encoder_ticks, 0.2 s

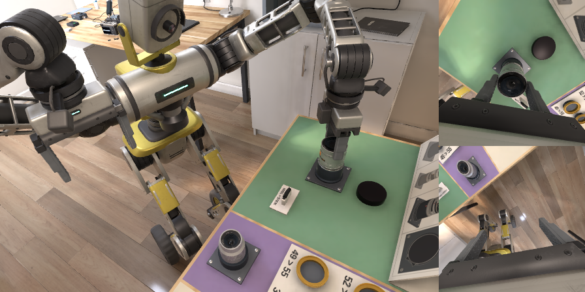R joints 155 54 -114 107 -47 109 -128, 314 -252 1056, 0 0 -100, 0 -100 0, 110. L joints 129 37 -124 91 -60 83 -84, 472 207 904, 0 0 -100, 80 -60 1, 58. Torso joints 239. Base. Camera 751 -255 1376, -65 37 -66, 58 81 -12
3807,2668,749,3265,1515,3284,590,110,3512,2473,642,3084,1364,2988,1092,58,239,0,0,2048

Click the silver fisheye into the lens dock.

3805,2665,748,3262,1514,3283,588,110,3495,2474,637,3090,1354,2971,1095,40,238,0,0,2048
